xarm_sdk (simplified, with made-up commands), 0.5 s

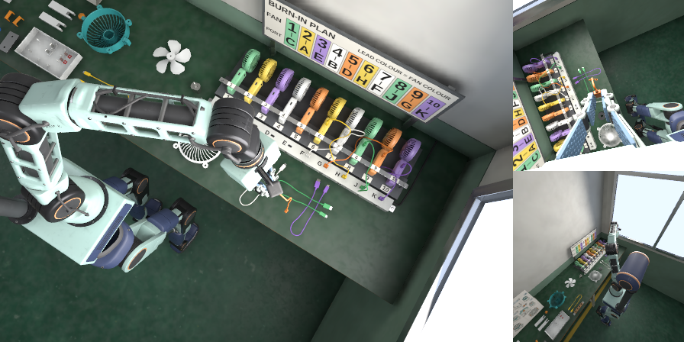R 315 -451 453, -3 -27 -96, -99 14 -1, 15. Base. Camera 200 -506 1232, 16 12 -98, 52 -85 -1
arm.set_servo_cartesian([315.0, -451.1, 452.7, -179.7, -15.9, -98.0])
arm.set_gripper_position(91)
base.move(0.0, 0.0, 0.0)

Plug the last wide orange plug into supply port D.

arm.set_servo_cartesian([315.0, -451.0, 452.8, -179.7, -15.9, -98.0])
arm.set_gripper_position(0)
base.move(0.0, -0.2, 0.0)
